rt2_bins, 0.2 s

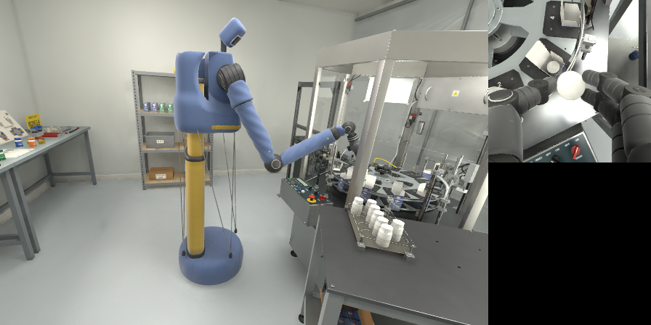R 886 -503 194, 47 -21 -86, -46 -89 -3, 33, tips 0 -28 176, 15 27 178, -15 28 178. Base. Camera -187 -1588 614, 25 91 -32, 97 -24 6

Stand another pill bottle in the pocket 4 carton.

0 159 108 124 135 130 129 224 128 128 128 128 128 128 128 128 128 128 128 128
